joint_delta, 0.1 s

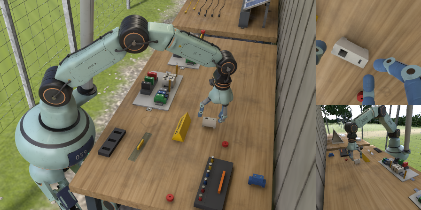R joints -37 40 70 -7 63 18, 477 363 59, 1 0 -100, 93 37 0, 56, tips 0 -74 146, 15 9 146, -15 9 146. Torso joints 228. Base. Camera 895 -664 935, -46 65 -60, 82 57 0

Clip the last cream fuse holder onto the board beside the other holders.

R501510510497479501501t500500500i500500500m500500500 B500500500
